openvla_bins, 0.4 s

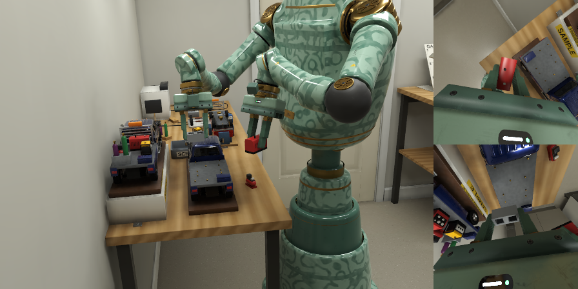R -62 -28 1167, 8 100 -2, 99 -8 7, 50. L 105 -6 1062, -19 98 6, -71 -18 68, 28. Base. Camera 1348, -6 -94 -33

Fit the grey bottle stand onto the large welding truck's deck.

136 165 78 128 128 128 101 128 128 128 128 128 128 55 128 128 128
